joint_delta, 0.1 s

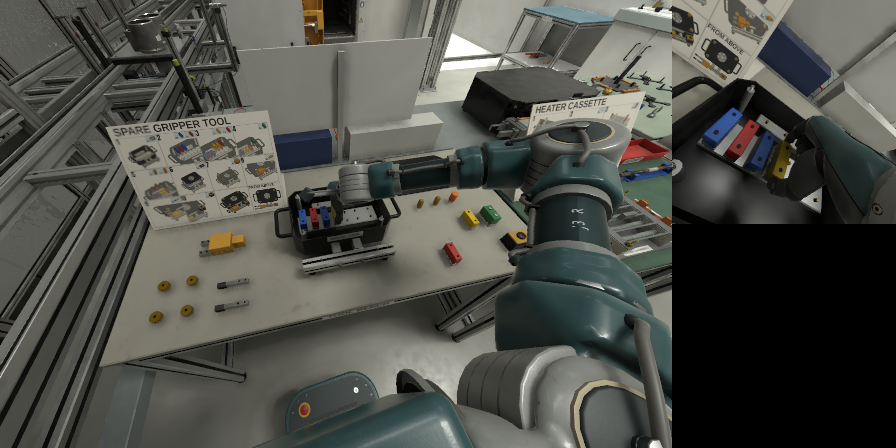R joints 95 52 -114 115 45 -61 85, 546 -153 919, 1 1 -100, 100 -7 0, 33, tips 15 13 124, 15 78 125, 6 44 63, -10 43 56, -22 42 51. Torso joints 710. Base. Head -17 52. Camera 125 -26 1424, 59 -18 -79, -29 -96 0

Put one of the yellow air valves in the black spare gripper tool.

R492498499498491502505485t501520497i502481497r500500500l500500500 B500500500
